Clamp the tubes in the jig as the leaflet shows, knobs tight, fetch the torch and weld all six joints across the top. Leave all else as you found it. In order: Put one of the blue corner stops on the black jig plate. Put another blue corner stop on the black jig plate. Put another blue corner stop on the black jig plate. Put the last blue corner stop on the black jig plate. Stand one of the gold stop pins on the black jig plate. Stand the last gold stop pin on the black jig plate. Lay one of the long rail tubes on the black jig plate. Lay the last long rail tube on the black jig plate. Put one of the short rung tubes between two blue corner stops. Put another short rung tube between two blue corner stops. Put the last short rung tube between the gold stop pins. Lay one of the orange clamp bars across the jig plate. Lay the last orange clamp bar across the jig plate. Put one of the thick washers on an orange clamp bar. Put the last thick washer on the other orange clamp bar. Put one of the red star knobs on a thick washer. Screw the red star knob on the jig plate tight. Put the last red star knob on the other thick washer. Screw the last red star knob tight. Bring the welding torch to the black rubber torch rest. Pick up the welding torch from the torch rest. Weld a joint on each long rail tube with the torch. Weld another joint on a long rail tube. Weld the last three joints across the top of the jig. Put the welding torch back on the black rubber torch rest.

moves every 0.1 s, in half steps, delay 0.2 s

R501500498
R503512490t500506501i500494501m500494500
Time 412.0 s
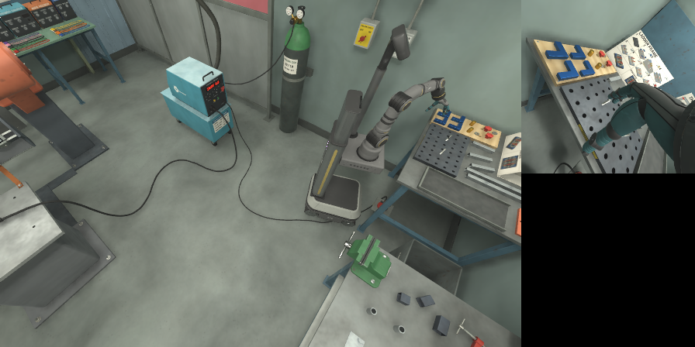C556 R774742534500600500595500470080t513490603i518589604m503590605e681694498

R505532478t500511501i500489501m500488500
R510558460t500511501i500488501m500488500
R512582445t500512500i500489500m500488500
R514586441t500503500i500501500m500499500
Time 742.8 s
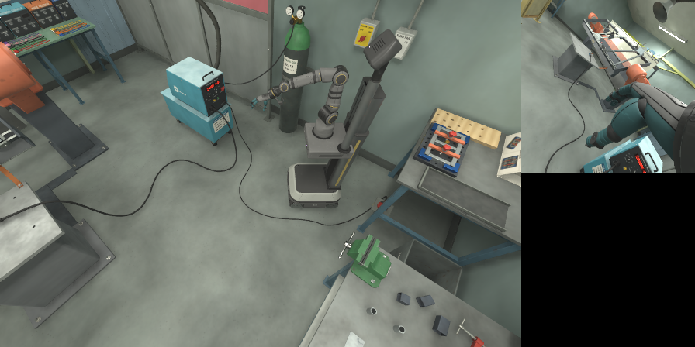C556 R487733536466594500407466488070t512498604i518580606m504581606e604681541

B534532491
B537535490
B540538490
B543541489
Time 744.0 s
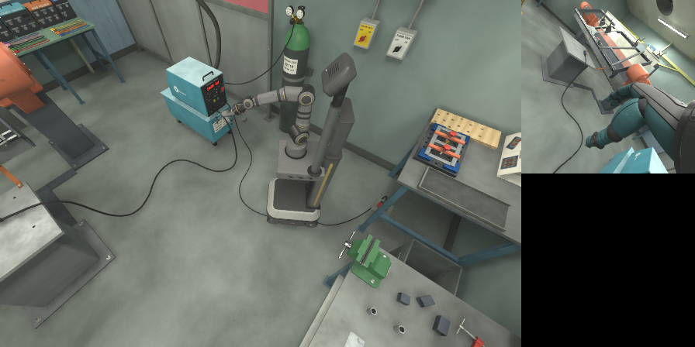C556 R430733500466594504406466497070t512498604i518580606m504581606e546681493

B558555485
B559555485
B559555485
B559555485
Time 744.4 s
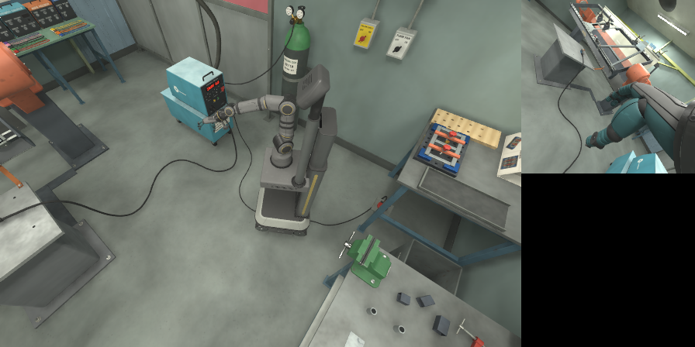C556 R405733486466594505406466501070t512498604i518580606m504581606e521681474

B559555485
B558555485
B558555486
B557554486
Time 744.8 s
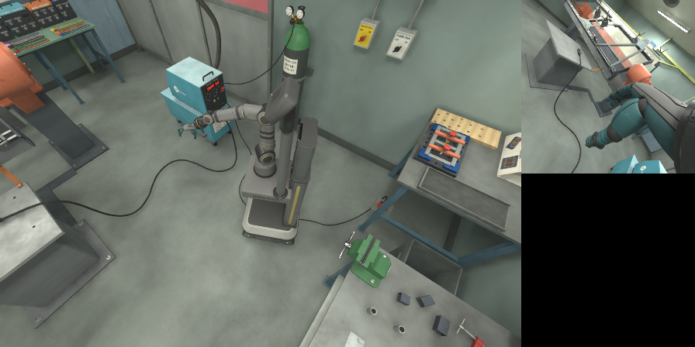C556 R382733475467594506406466504070t512498604i518580606m504581606e501681461

B556552486
B554551486
B553549486
B551548487
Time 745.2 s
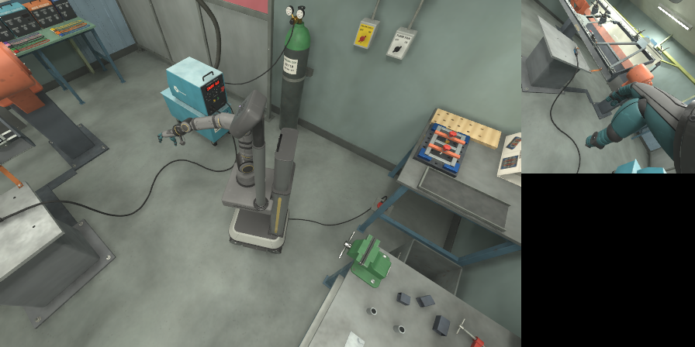C556 R353733462467594508406466508070t512498604i518580606m504581606e468681440

B549546488
B547544488
B545542488
B542540489
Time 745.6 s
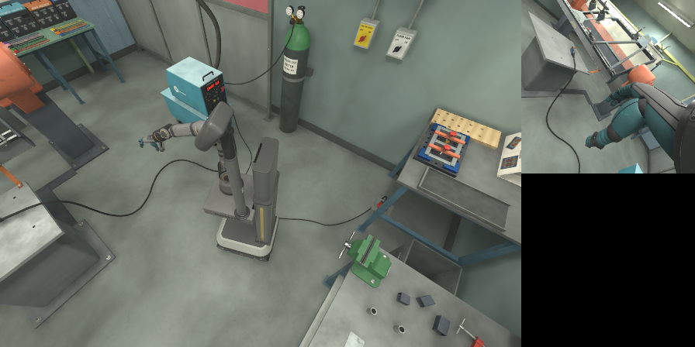C556 R333733454467594509407466511070t512498604i518580606m504581606e450681430

B539537490
B536534491
B533531492
B530529492
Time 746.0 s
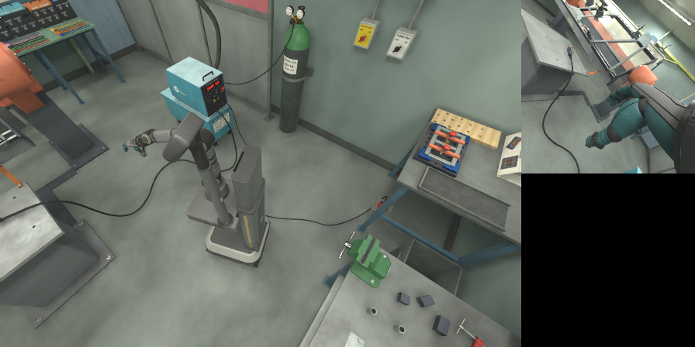C556 R312733447468594510407466515070t512498604i518580606m504581606e424681417

B527526493
B523522494
B520519495
B516515496
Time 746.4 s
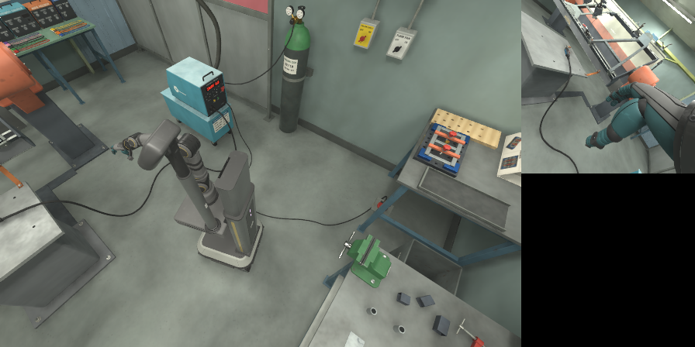C556 R300733442468594511407466516070t512498604i518580606m504581606e413681412

B513512497
B509508498
B505505498
B502503499
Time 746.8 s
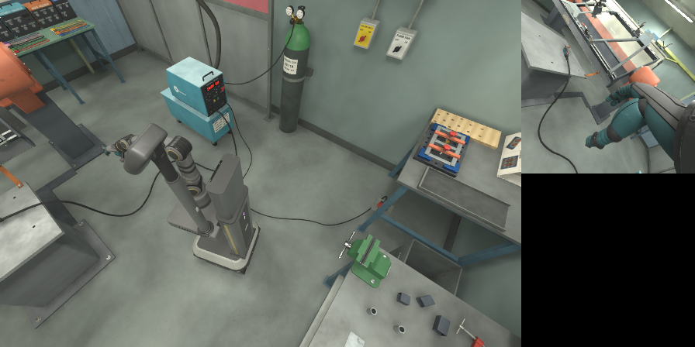C556 R292733440468594511407466517070t512498604i518580606m504581606e405681408

B502503499
B504507499
B506511498
B509516497
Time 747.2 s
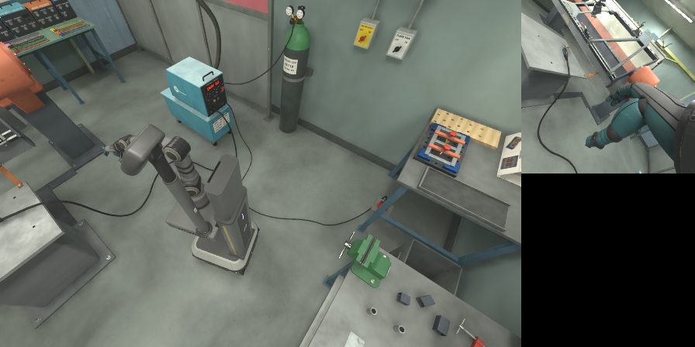C556 R291733440468594511408466518070t512498604i518580606m504581606e403681407

B511520496
B514525495
B516529494
B519533493
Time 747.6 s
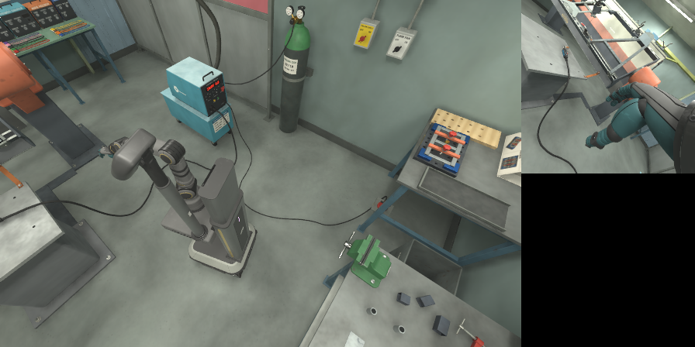C556 R286733436468594511408466518070t512498604i518580606m504581606e398681403

B521537492
B523540491
B525544491
B527547490
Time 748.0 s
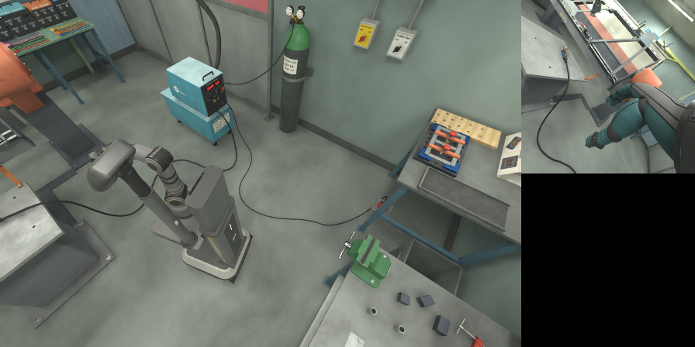C556 R275733428468594512408466520070t512498604i518580606m504581606e387681393

B529551490
B531553489
B532556488
B534559487
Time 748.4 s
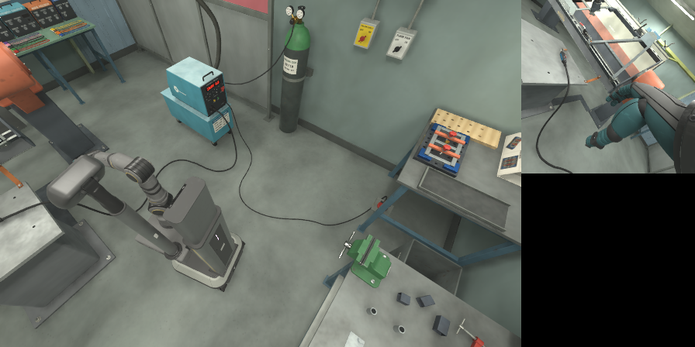C556 R259733417468594513409466523070t512498604i518580606m504581606e370681380

B535561487
B536563487
B537565487
B538567486
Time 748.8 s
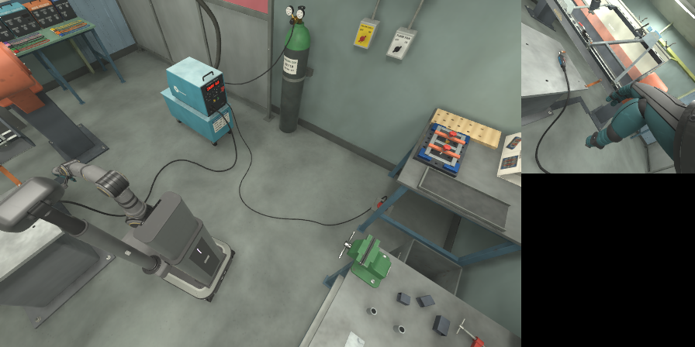C556 R236733403469594514410466526070t512498604i518580606m504581606e343681359

B539568486
B540569485
B540569485
B540570485
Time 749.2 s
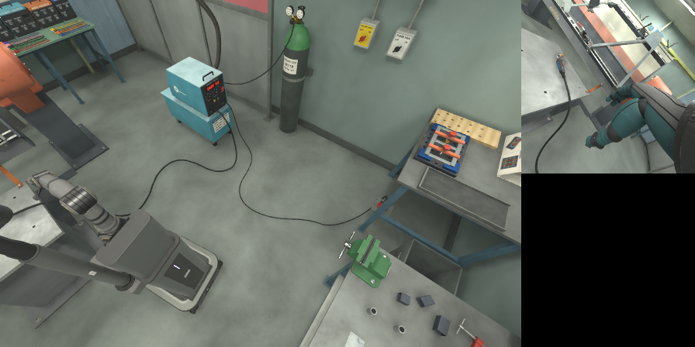C556 R212733389470594515411466530070t512498604i518580606m504581606e318681341

B540570486
B541570486
B541570485
B540569485
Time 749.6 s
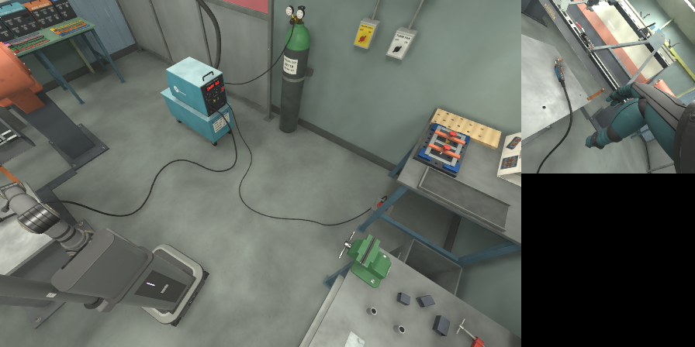C556 R187733376470594517412466534070t512498604i518580606m504581606e291681324

B539568486
B538567486
B538565486
B537563487
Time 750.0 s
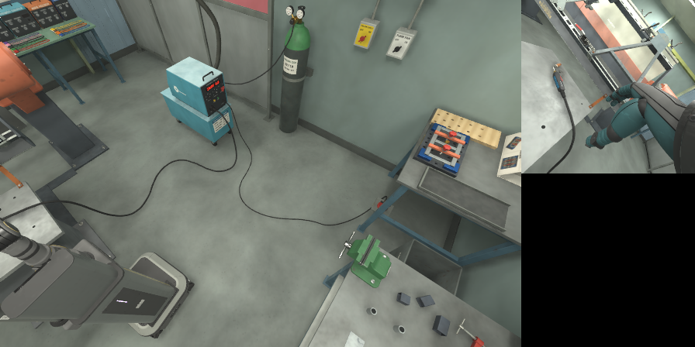C556 R162733365471594518414466537070t512498604i518580606m504581606e264681308

B535561488
B534560488
B532557488
B531554488
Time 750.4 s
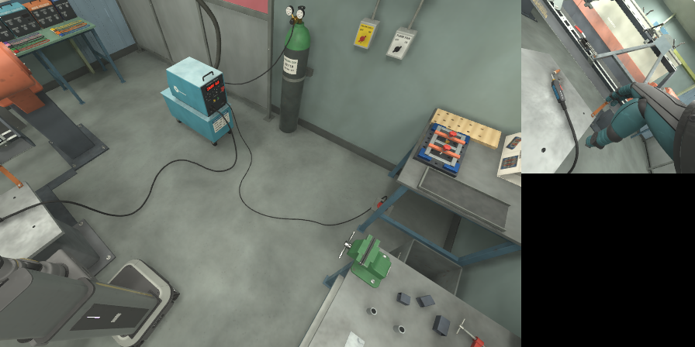C556 R139733355472594519415466540070t512498604i518580606m504581606e239681295

B529551489
B528548490
B526545491
B523541491
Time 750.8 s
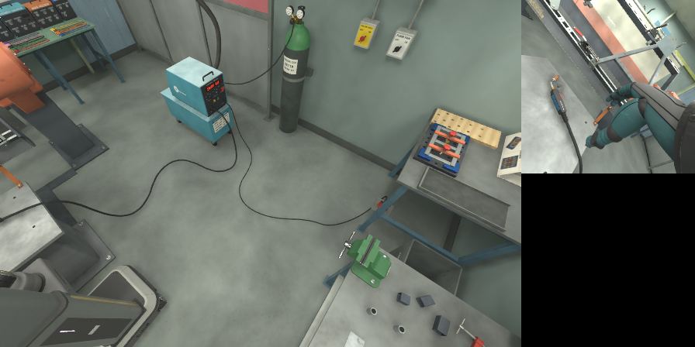C556 R119733348472594520416466543070t512498604i518580606m504581606e217681285

B521537492
B519533493
B517529494
B514526495
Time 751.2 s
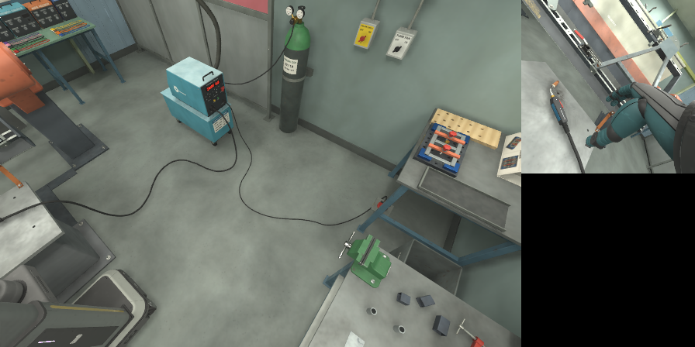C556 R105733343473594520417466545070t512498604i518580606m504581606e201681277

B512521496
B510517496
B507512497
B504508498
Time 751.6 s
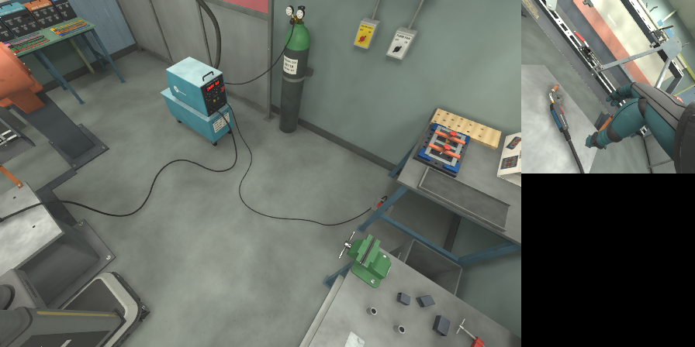C556 R097733340473594521418466546070t512498604i518580606m504581606e194681274

hold
hold
hold
B504500500
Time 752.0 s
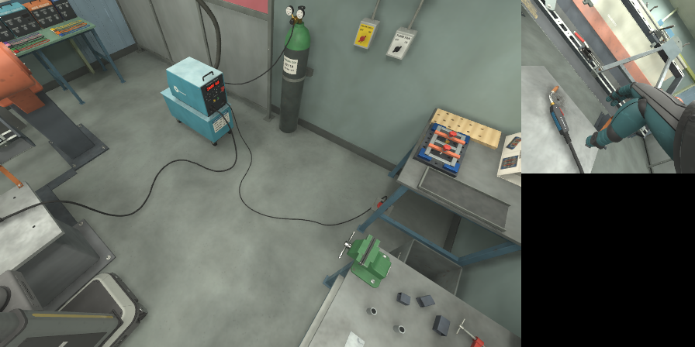C556 R094733339473594521418466546070t512498604i518580606m504581606e190681272

B515500500
B528500500
B535500500
B531500500
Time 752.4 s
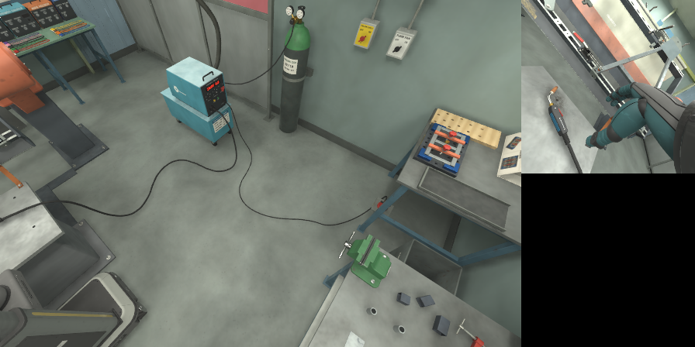C556 R092733341473594521418466546070t512498604i518580606m504581606e188681274

B517500500
hold
hold
hold
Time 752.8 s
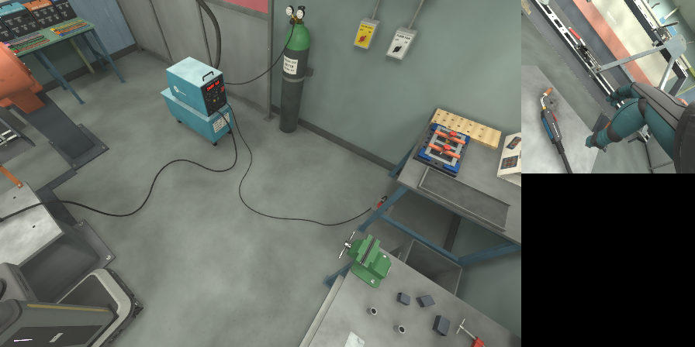C556 R084733348473594521418467546070t512498604i518580606m504581606e179681281

hold
R489520508496504498500
R481544515494510494500
R463580526490516492500
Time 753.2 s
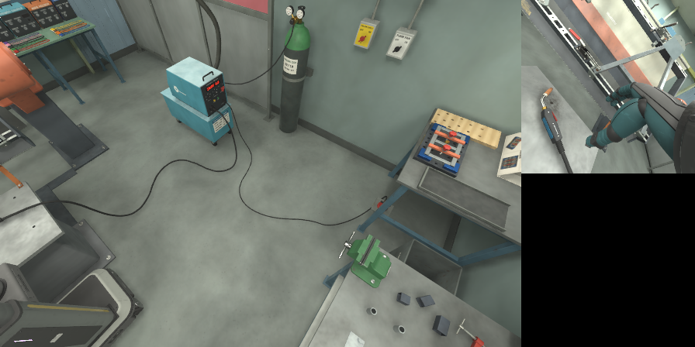C556 R084733348473594521418466546070t512498604i518580606m504581606e179681281

R450608532488522489500
R440630538484526487500
R436644542483530486500
R432650545483532486500
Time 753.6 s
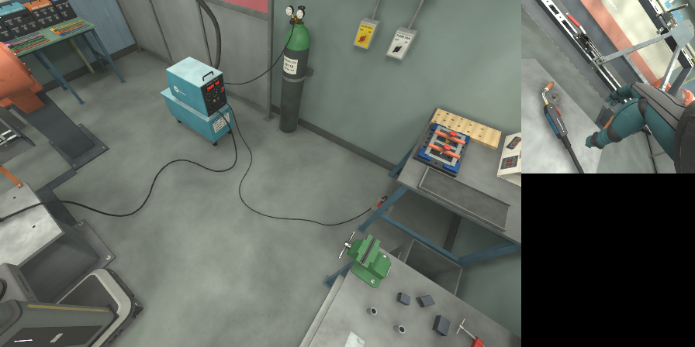C556 R078748352480597517422474556070t512498604i518580606m504581606e165682284

R431654547483532486500
R432654545483530486500
R432654545483530486500
R431654547484528487500
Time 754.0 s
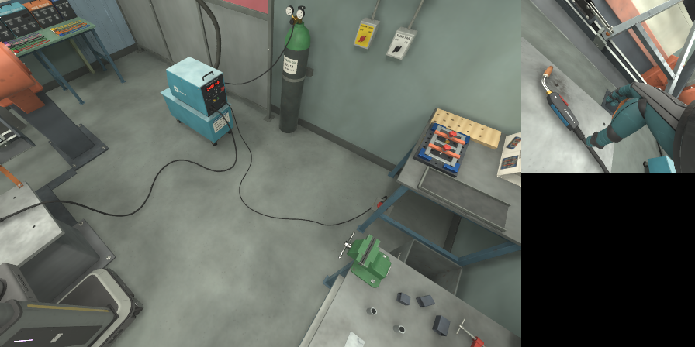C556 R067771358491599510431486571070t512498604i518580606m504581606e141691288

R430652548486524488500
R427650549489520492500
R429648550492514493500
R433636548
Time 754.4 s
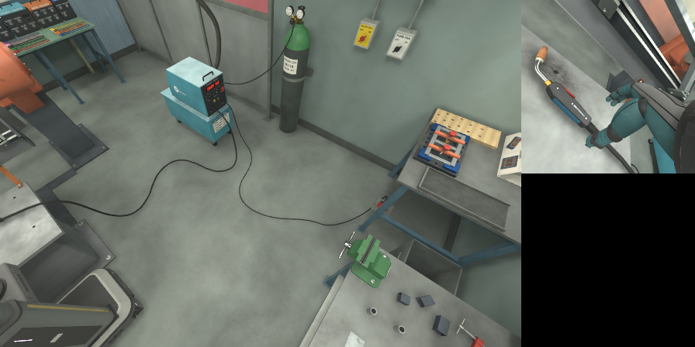C556 R057794366499600502441498580070t512498604i518580606m504581606e122711294

R440620543498504499500
R452594533499502502500
R465568526
R480542516
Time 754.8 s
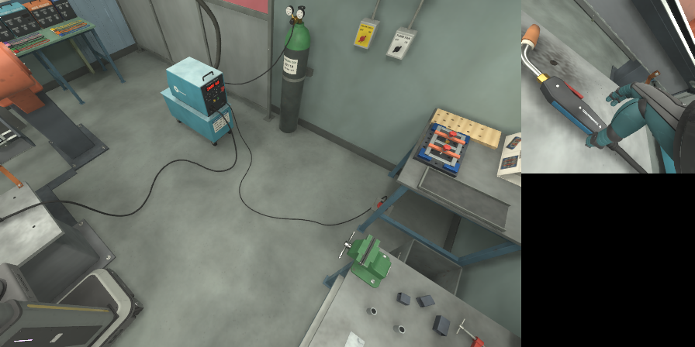C556 R047814372501600500444501583070t512498604i518580606m504581606e115735302

hold
hold
hold
hold
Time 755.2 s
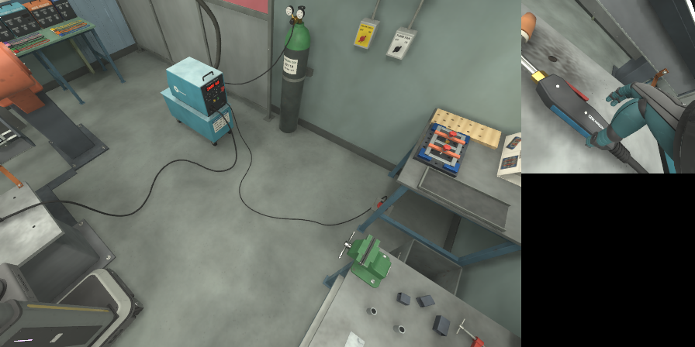C556 R045819374500600500444500583070t512498604i518580606m504581606e115743305

hold
hold
R500498500
R500496500
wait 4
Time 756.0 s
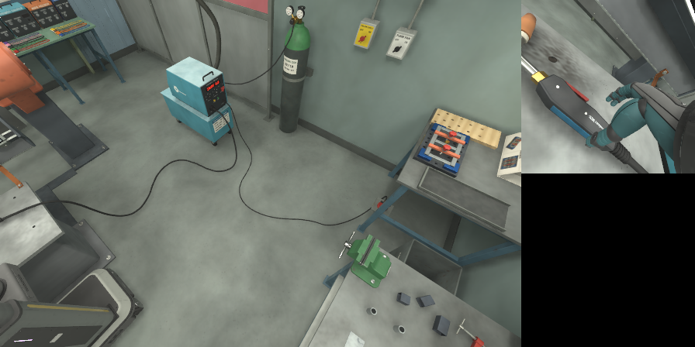C556 R045819374500600500444500583070t512498604i518580606m504581606e115743305

R503514499t500505500i500496500m500496500
R505532498
R509548496500502500500t500505500m500496500
R511554497t500504500i500497500m500496500
R511550497t500505500i500497500m500495500
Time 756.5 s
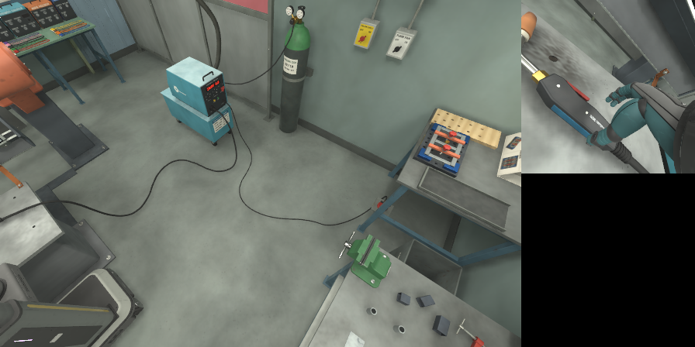C556 R045821374500600500444500583062t512502605i518577606m504577606e115745305

R508540498500502500500i500496500
R505526498t500504500i500497500m500495500
Rt500504500i500496500m500495500
Rt500504500i500496500m500495500
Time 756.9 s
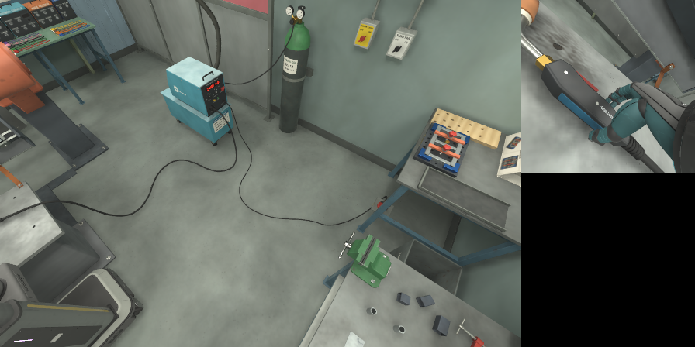C556 R046828374500600500445500583054t513506605i518574606m504573606e115748305

Rt500504500i500496500m500495500
Rt500504500i500496500m500494500
Rt500504500i500496500m500494500
Rt500504500i500495500m500500499
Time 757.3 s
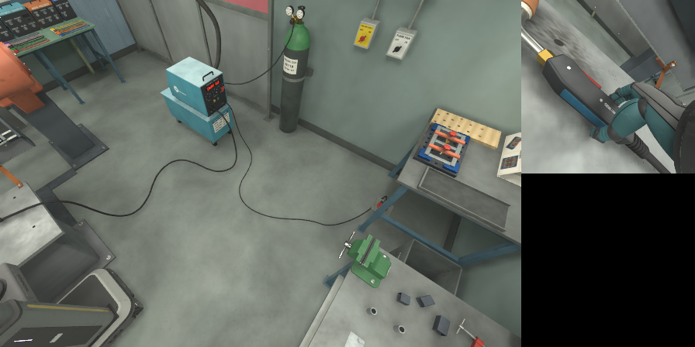C556 R046830373500600500445500584045t513510605i518569606m504568606e115749305

Rt500504500i500495500
Rt500504500i500497500
Rt500504500i500499500
Rt501506499i500494499m500498500
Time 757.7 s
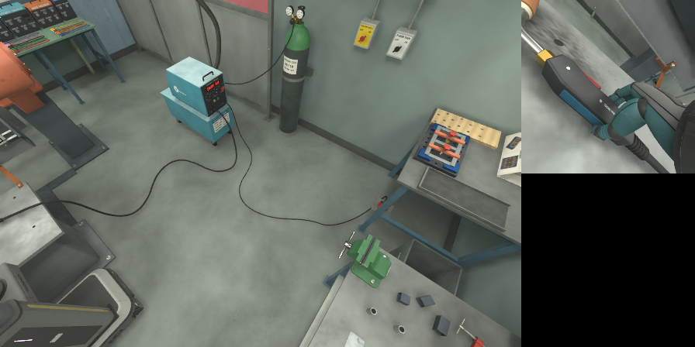C556 R046830374500600500445500584038t512515605i518565606m504566605e115749305

Rt502517496i499486497m500493499
Rt503528491i499478494m500489498
R500496500t503530489i499477493m500489497
R500482500t503531489i499476493m500489497
R502466501m500489497
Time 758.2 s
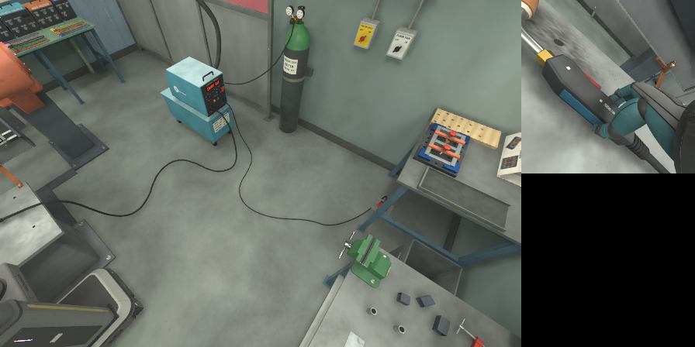C556 R046830374500600500445500584034t513517604i518564605m504565605e115749305

R502448501
R502432501
R506408497
R516392488e498406467
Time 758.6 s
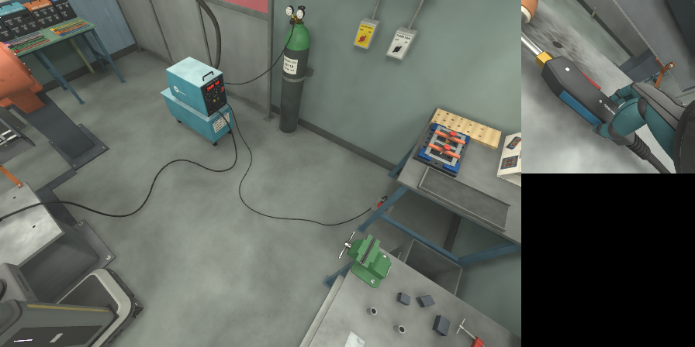C556 R047827374500600500445500584034t512517604i517563605m504564605e115746304

R530384478
R547388464
R562402454
R571418445
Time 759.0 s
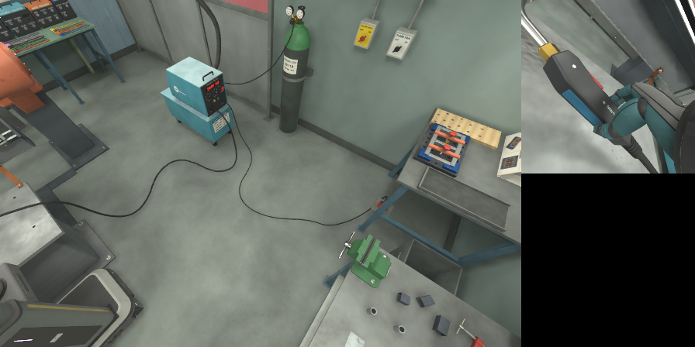C556 R049811372500600500445500584034t511517604i517563605m504564605e115728299

R567436448
R556454456t509531489i500478494
R538470473
R521482486
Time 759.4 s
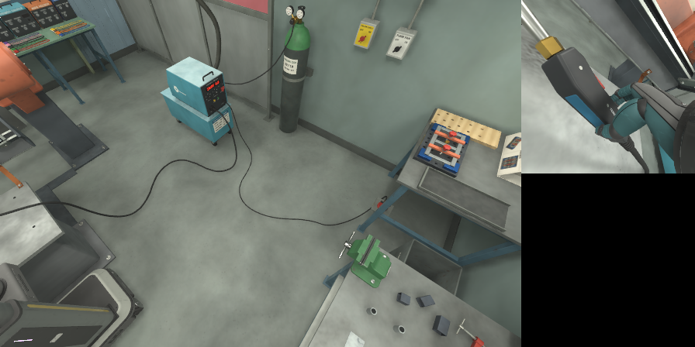C556 R059800364499600500445500583033t507518604i517563605m504565605e120712291

Rt510531488m499488496
hold
hold
Rt510532488
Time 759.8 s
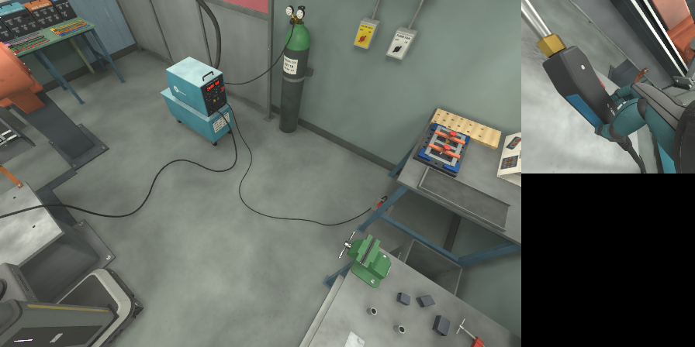C556 R062797362500600500445500583033t509517604i518563605m504565605e122709290

hold
hold
hold
Rt510532488
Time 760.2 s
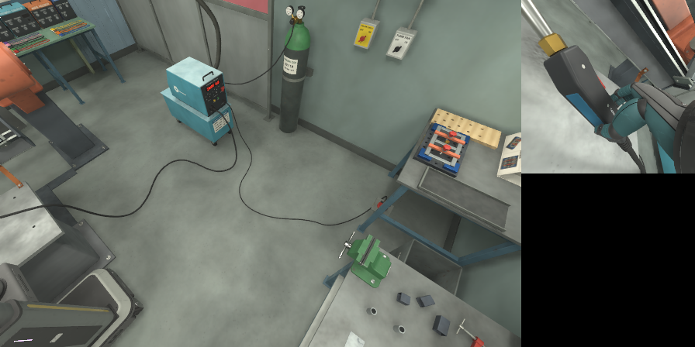C556 R062797362500600500445500583034t509517604i518563605m503565605e122709290

R504492500
R521480507500506500500
R541466518500510500500
R566450529500514500500
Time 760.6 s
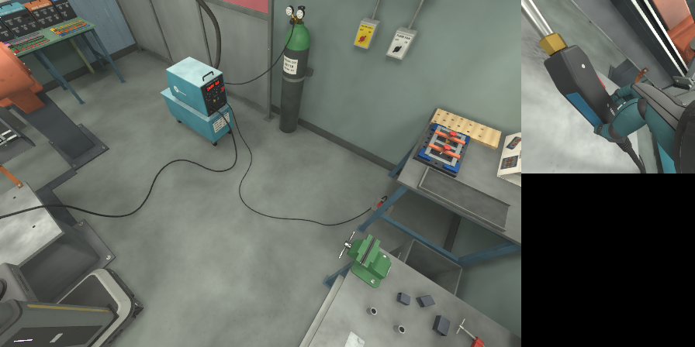C556 R062797362500600500445500583034t510517604i518563605m503564605e122709290

R583438536500518500500
R596432541501520498500
R601428541501522498500
R602428542499522497500
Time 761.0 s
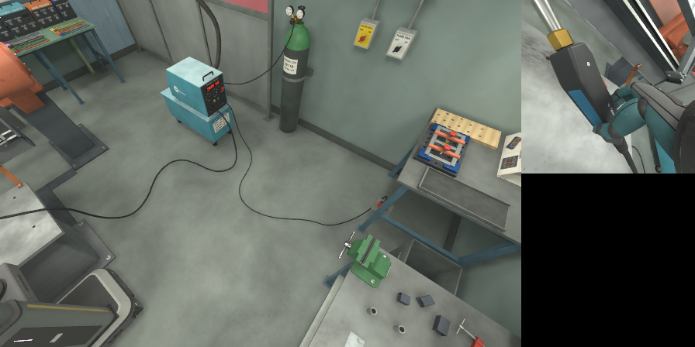C556 R070792365499600500449500586034t513517605i518563605m503564605e126704290

R601428544498522499500
R601428544498522499500
R601428544499522497500
R601428544501522498500
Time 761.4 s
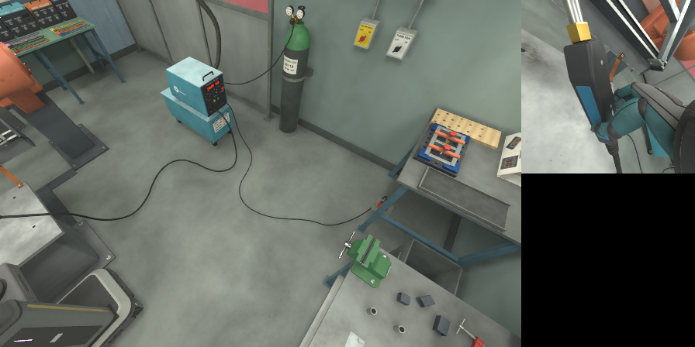C556 R085782371499600500459500591033t515517605i518563605m503563605e133697289

R601428544499522497500
R601428544498522499500
R601428544498520499500t503532488
R600428543498520499500
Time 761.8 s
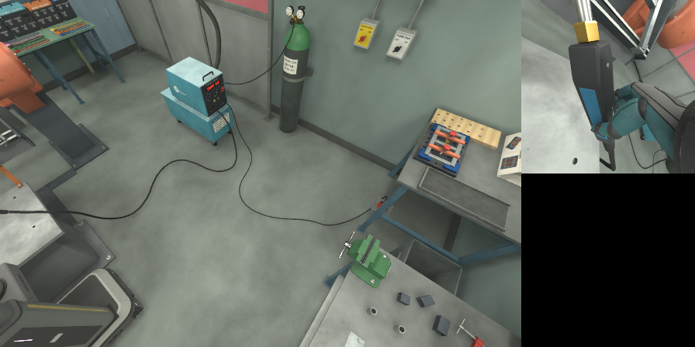C556 R101772378500600500470499595033t515517605i518563605m503563605e140692289

R600428543499520497500
R600426543499522497500
R601428541499522497500
R601428541499522497500e519494508
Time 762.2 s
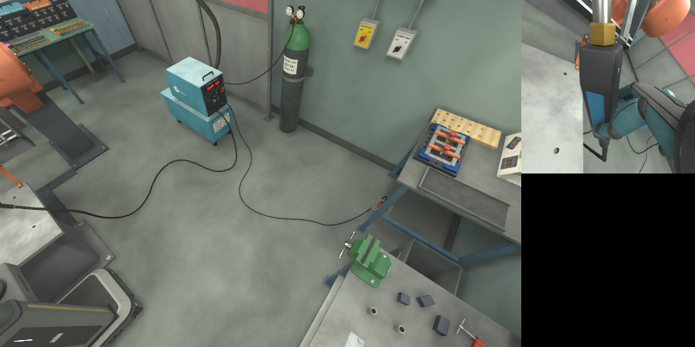C556 R116761385499600500479500598033t513517605i518563605m503563605e147688289

R596430541501522498500e515496510
R583440536500518500500e508498511
R563450527498514499500e505498512
R541466516e502500508
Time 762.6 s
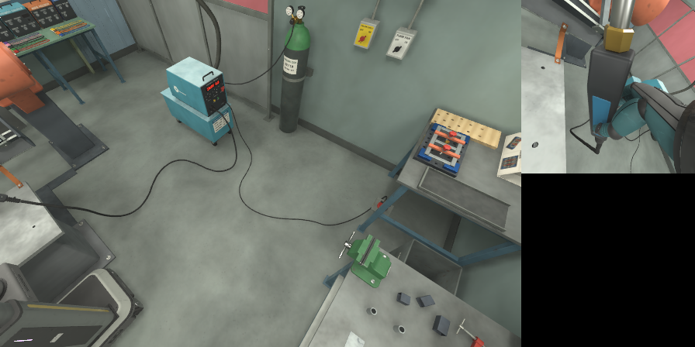C556 R131751391500600500490500600034t513517605i518563605m503563605e151686290

Re500502504
hold
hold
hold
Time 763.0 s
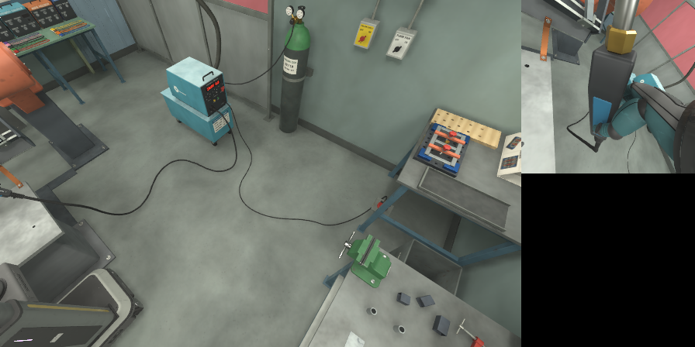C556 R140746395500600500496500600034t513517605i518563605m503564605e152686292

hold
hold
hold
R499496497
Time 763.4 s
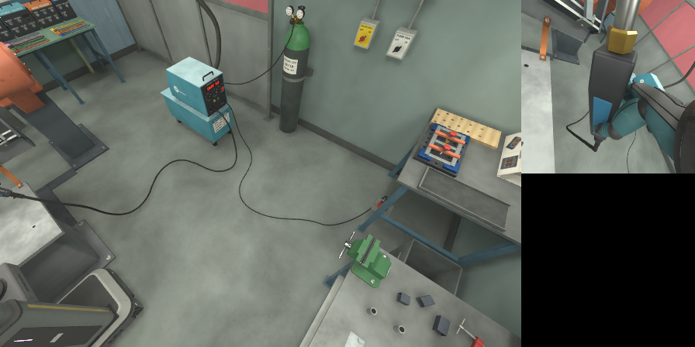C556 R140745395500600500496500600034t513517605i518563605m503564605e152686292

hold
hold
hold
hold
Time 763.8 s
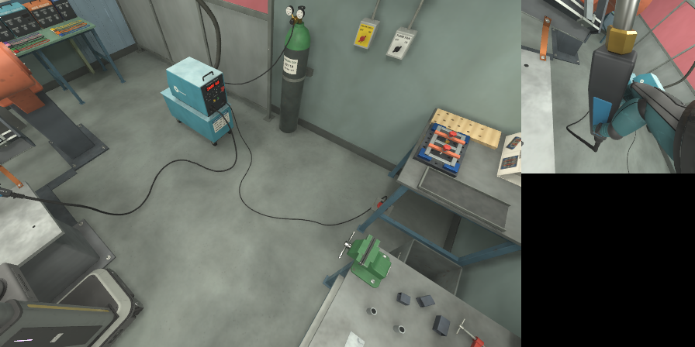C556 R140746395500600500496500600034t513517605i518563605m503564605e152686291

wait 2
B498499502
B494496505
Rt504532488m502489496 B489492509
B484489514
B480486518
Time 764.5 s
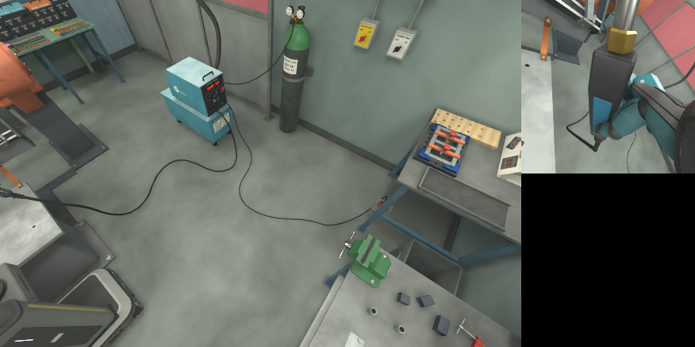C556 R140746394500600500495500600034t513517605i518563605m503564605e153686291

B476483522
B472480525
B467477529
B463473533
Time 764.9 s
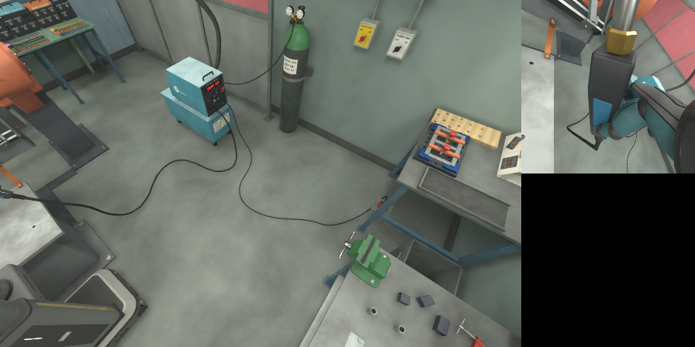C556 R144746391500600500490500599034t512517604i519563605m505564605e164686288

B460470536
B457468539
B453466542
Rt506532488 B450463545
